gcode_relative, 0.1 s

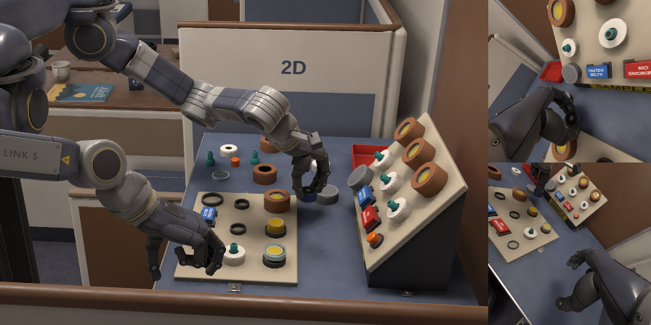R 341 -251 131, 0 0 -100, 94 34 0, 68, tips 15 5 124, 24 88 126, 6 88 126, -10 40 66, -22 39 59. L 548 109 79, 0 0 -100, -70 -71 0, 33, tips 15 -22 124, 24 -69 125, 6 -70 125, -10 -42 57, -21 -41 52. Base. Camera 490 -989 699, -6 89 -46, 100 7 0

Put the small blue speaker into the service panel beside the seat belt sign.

T1 G91 G1 X0.0 Y0.0 Z0.0 A0.0 B0.0 C0.0 S67.9
T2 G91 G1 X-7.3 Y1.7 Z0.6 A0.0 B-0.1 C-4.2 S17.9
